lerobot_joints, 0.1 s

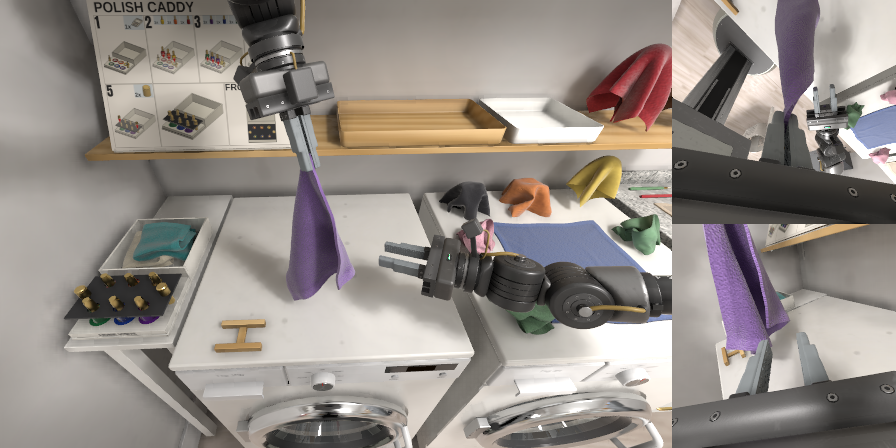R joints 81 59 -114 127 18 -3 -112, 493 -123 160, 45 89 -12, 89 -45 0, 29. L joints 137 -1 -127 72 -52 77 30, 505 16 356, -31 -23 -92, 59 -81 0, 3. Torso joints 704. Base. Head -3 41. Camera 134 -5 558, 75 -4 -66, -5 -100 0
{"right_j1.pos": 80.9, "right_j2.pos": 59.4, "right_j3.pos": -114.4, "right_j4.pos": 127.1, "right_j5.pos": 17.8, "right_j6.pos": -3.3, "right_j7.pos": -112.4, "right_grip.pos": 27, "left_j1.pos": 136.9, "left_j2.pos": -0.6, "left_j3.pos": -127.3, "left_j4.pos": 71.7, "left_j5.pos": -52.3, "left_j6.pos": 77.3, "left_j7.pos": 29.6, "left_grip.pos": 2, "t1.pos": 704.1, "forward.pos": 0.0, "left.pos": 0.0, "turn_left.pos": 0.0, "pan.pos": -3.0, "tilt.pos": 41.3}

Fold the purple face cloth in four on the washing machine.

{"right_j1.pos": 80.9, "right_j2.pos": 59.5, "right_j3.pos": -114.4, "right_j4.pos": 127.1, "right_j5.pos": 17.8, "right_j6.pos": -3.2, "right_j7.pos": -112.4, "right_grip.pos": 27, "left_j1.pos": 136.4, "left_j2.pos": -0.1, "left_j3.pos": -126.3, "left_j4.pos": 71.7, "left_j5.pos": -53.0, "left_j6.pos": 77.0, "left_j7.pos": 30.9, "left_grip.pos": 0, "t1.pos": 704.1, "forward.pos": 0.0, "left.pos": 0.0, "turn_left.pos": 0.0, "pan.pos": -2.9, "tilt.pos": 41.2}
